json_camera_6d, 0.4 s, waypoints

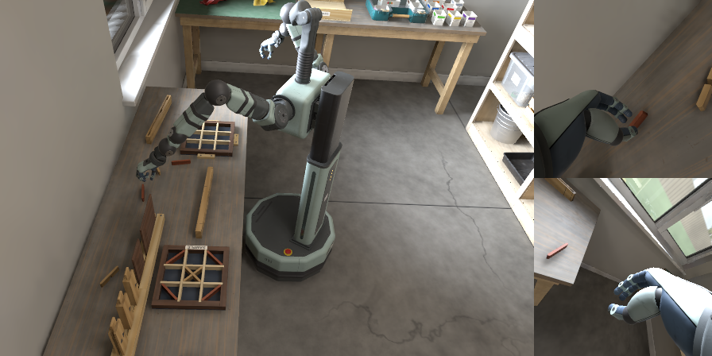R -3 -656 2222, -6 72 69, -87 -38 31, 16, tips 13 25 104, 20 53 105, 5 54 105, -8 34 55. L -490 0 1692, -7 71 70, 99 -3 13, 16, tips 12 -25 104, 20 -53 105, 5 -53 106, -8 -34 55. Base. Camera 1277, 7 -72 -69
{"right": {"position": [-0.003, -0.656, 2.222], "rotation": [-0.486, 0.584, -0.650, -0.872, -0.379, 0.312], "gripper": 0.016, "thumb": [0.013, 0.025, 0.104], "index": [0.020, 0.053, 0.105], "middle": [0.005, 0.054, 0.105], "ring": [-0.008, 0.034, 0.055]}, "left": {"position": [-0.490, 0.000, 1.692], "rotation": [-0.113, -0.703, 0.703, 0.991, -0.027, 0.132], "gripper": 0.016, "thumb": [0.012, -0.025, 0.104], "index": [0.020, -0.053, 0.105], "middle": [0.005, -0.053, 0.106], "ring": [-0.008, -0.034, 0.055]}, "base": [0.000, 0.000, 0.000]}

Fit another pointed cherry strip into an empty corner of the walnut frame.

{"right": {"position": [-0.003, -0.656, 2.222], "rotation": [-0.486, 0.584, -0.650, -0.871, -0.379, 0.311], "gripper": 0.016, "thumb": [0.013, 0.025, 0.104], "index": [0.020, 0.053, 0.105], "middle": [0.005, 0.053, 0.105], "ring": [-0.009, 0.033, 0.055]}, "left": {"position": [-0.507, 0.035, 1.655], "rotation": [-0.218, -0.692, 0.688, 0.973, -0.102, 0.206], "gripper": 0.015, "thumb": [0.012, -0.026, 0.104], "index": [0.020, -0.053, 0.105], "middle": [0.005, -0.053, 0.106], "ring": [-0.008, -0.034, 0.055]}, "base": [0.000, 0.000, 0.000]}
